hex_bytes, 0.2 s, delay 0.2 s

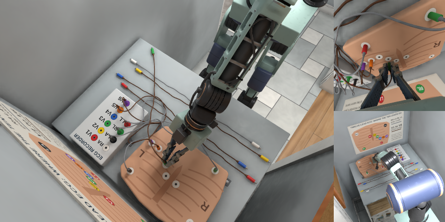R -34 741 145, -43 82 -38, 65 -1 -76, 10. Base. Camera 828, -5 92 39, 100 5 0

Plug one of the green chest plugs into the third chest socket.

8277F1839800800800F5B800800800
